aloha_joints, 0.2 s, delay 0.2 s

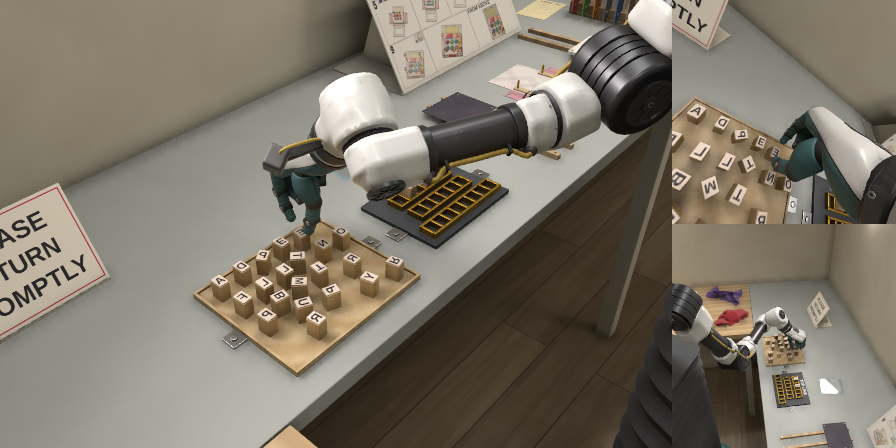R joints 21 12 66 -25 -75 74, 499 -426 55, 0 0 -100, 29 -96 0, 12, tips 15 27 124, 15 66 125, 7 43 74, -10 40 66, -21 39 60. Torso joints 456. Base. Camera 737 274 604, -31 -74 -60, -91 41 -3
[0.371, 0.202, 1.155, -0.429, -1.316, 1.295, 0.13, 0.015, 0.027, 0.124, 0.015, 0.066, 0.125, 0.007, 0.043, 0.074, -0.010, 0.040, 0.066, -0.021, 0.039, 0.060, 0.456, 0.000, 0.000, 0.000]

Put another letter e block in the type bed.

[0.365, 0.205, 1.163, -0.426, -1.318, 1.294, 0.12, 0.015, 0.028, 0.124, 0.015, 0.066, 0.125, 0.007, 0.043, 0.074, -0.010, 0.041, 0.066, -0.021, 0.039, 0.059, 0.456, 0.000, 0.000, 0.000]
